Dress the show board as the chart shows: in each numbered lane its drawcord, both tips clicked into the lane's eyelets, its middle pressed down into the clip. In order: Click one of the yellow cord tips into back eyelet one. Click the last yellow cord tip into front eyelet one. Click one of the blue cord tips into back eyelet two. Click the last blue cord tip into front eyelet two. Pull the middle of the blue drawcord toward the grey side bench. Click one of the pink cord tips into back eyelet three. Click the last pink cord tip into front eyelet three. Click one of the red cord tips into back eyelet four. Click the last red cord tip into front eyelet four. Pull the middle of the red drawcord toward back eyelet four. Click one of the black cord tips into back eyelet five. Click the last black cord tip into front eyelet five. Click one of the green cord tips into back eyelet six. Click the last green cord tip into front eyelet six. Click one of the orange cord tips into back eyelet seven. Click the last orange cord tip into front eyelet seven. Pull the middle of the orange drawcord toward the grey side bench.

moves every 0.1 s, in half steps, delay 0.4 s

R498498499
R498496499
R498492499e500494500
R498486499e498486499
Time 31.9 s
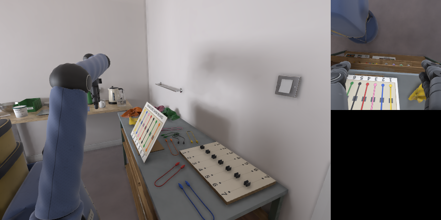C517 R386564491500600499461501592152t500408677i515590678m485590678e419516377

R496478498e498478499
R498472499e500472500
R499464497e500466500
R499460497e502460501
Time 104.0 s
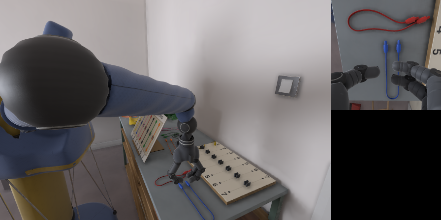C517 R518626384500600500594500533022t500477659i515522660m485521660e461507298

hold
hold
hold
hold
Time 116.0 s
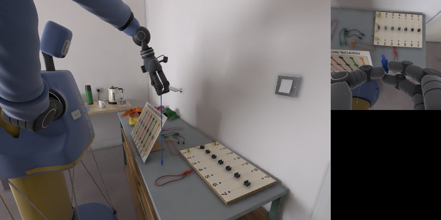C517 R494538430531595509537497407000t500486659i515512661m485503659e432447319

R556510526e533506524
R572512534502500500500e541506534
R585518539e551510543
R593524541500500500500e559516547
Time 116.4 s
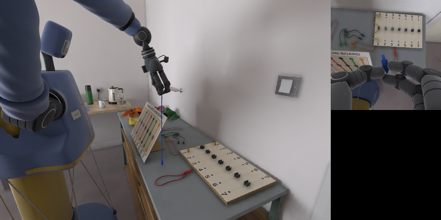C517 R496539431531595509537497407000t500486659i515512661m485503659e433447320

R593536541500498500500e564522550
R592548538500500500500e565526548
R584560534502500500500e565534544
R578568533502500500500
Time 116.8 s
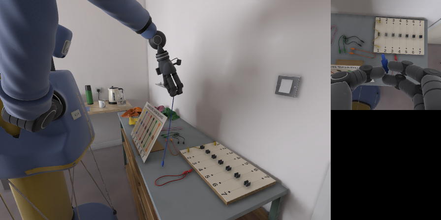C517 R512542438529595510537498407000t500486659i515512661m485503659e442448328

R575572532500500502500
R573574532500500502500
R569570531
R561564527500500500500
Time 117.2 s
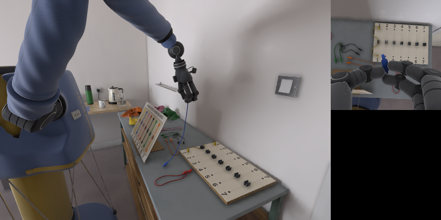C517 R531554446527596510537499407000t500486659i515512661m485503659e455452340

R546548521e537532534
R533534516500500500500e525522524
R517516508
hold
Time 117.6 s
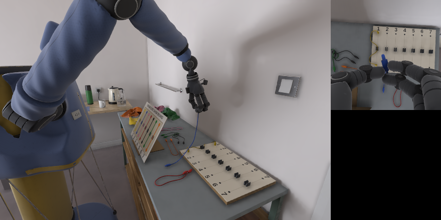C517 R546569452524597509537500407000t500486659i515512661m485503659e468461351

hold
hold
hold
hold
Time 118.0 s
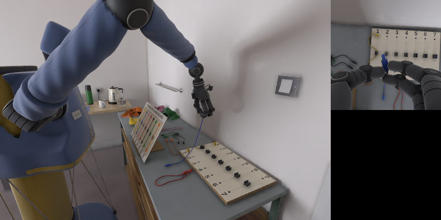C517 R553576455523597509537500407000t500486659i515512661m485503659e474465357

hold
hold
hold
hold
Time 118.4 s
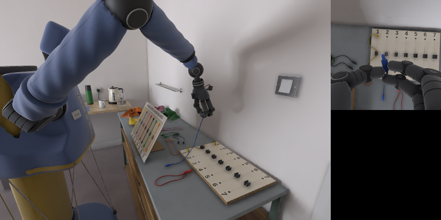C517 R553576455524597509537500407000t500486659i515512661m485503659e474465357

hold
hold
hold
hold
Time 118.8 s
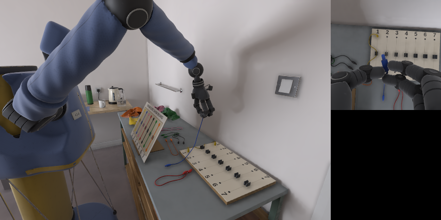C517 R553576455524597509537500407000t500486659i515512661m485503659e474465357

hold
hold
hold
R516502510501500496500
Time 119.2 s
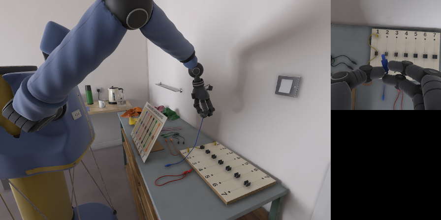C517 R553576455524597509537500407000t500486659i515512661m485503659e474465357

R539510519504500493500
R559520527504500491500
R573524532505500489500
R580524536506500485500
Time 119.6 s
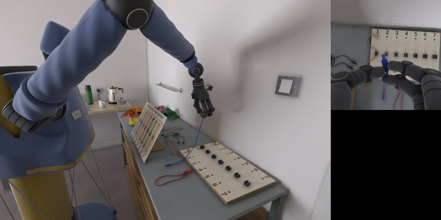C517 R553576455524597509537500407000t500486659i515512661m485503659e474465357

R582526536506500483500
R582524536506500483500e533538535
R580524534506500485500e530538536
R571526529506500485500e530540530
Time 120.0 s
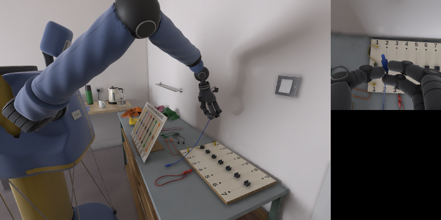C517 R567581461530595512537500407000t500486659i515512661m485503659e478470361

R560530525505500487500
R545540519504500491500
R529552515502500492500
R514560510
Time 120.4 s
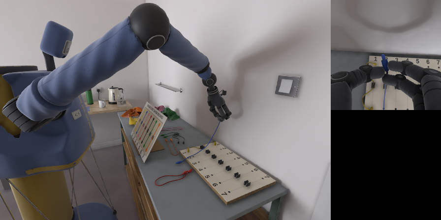C517 R584586468539591516538500407000t500486659i515512661m485503659e485477369

R503562505500500498500
R498562501
R498560500
R498550500500500500500
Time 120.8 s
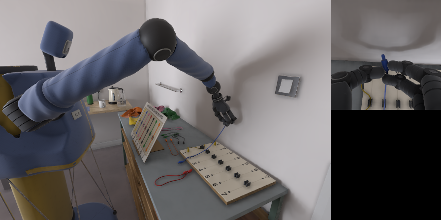C517 R594596472544588517538500407000t500486659i515512661m485503659e490485374

R498534501
R498516501
hold
hold
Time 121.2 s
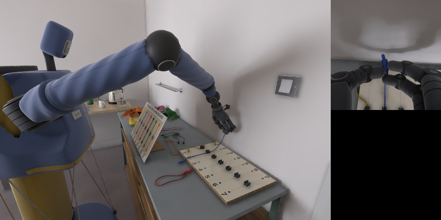C517 R594610472544588518538500407000t500486659i515512661m485503659e493492375

hold
R493500504501506502500
R489504510504514507500
R484508515507524512500
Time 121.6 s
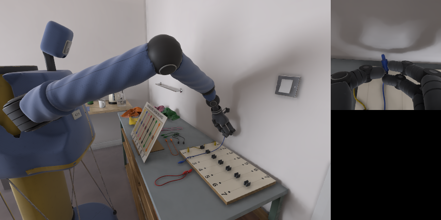C517 R594613472544588518538500407000t500486659i515512661m485503659e494495375

R480512516511532515500
R475514519517538516500
R473516520521544515500e512534501
R470518522523548516500
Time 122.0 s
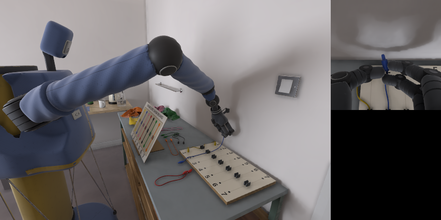C517 R593614473542589517531503405000t500486659i515512661m485503659e495496375

R470518522523550514500
R475516517525552516500
R480514514524552520500
R487510511524552522500
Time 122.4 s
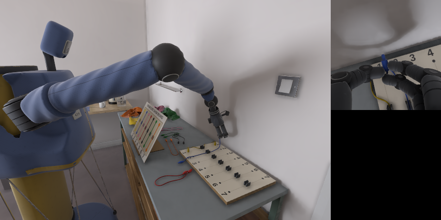C517 R587618476536592517501518402000t500486659i515512661m485503659e497501376

R489508510523554524500
R490506508527554523500
R490506506528554519500
R491508504531554518500
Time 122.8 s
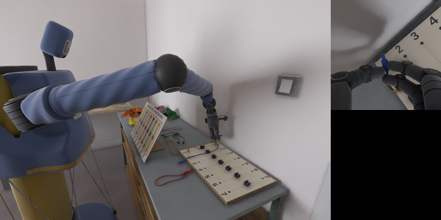C517 R583622480531593521462532413000t500486659i515512661m485503659e499509373

R492508506533554516500
R498508501533552516500e498558450
R501508496531548518500
R508508492532542522500
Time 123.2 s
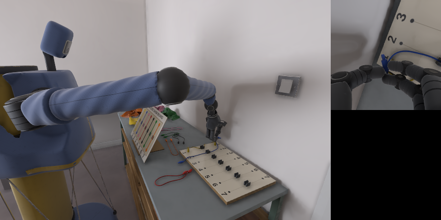C517 R581624481526593527427537443000t500486659i515512661m485503659e500519368

R513510489533534524500
R516512485536530523500
R515512487536528521500
R513510487533526516500
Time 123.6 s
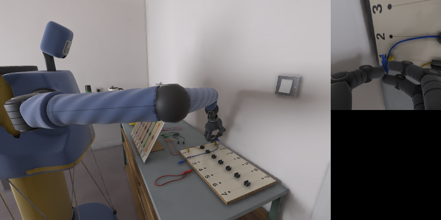C517 R581626481526589539408535483000t500486659i515512661m485503659e500530358

R511506490530522511500
R506504493523516506500
R503502495516510504500
hold
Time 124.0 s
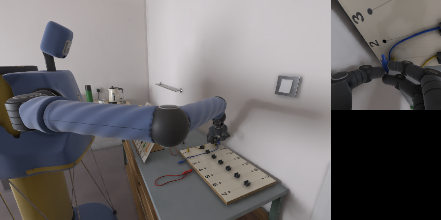C517 R585628479522581554402519511000t500486659i515512661m485503659e498544348

R500498500
hold
hold
R498498500506498501500
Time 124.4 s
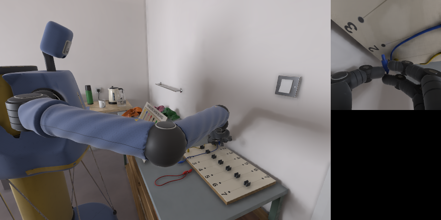C517 R586629477524574563403511524000t500486659i515512661m485503659e495553340

R498500500509496504500
R497502497509496506500
R498500500509494506500
R498502500509494506500
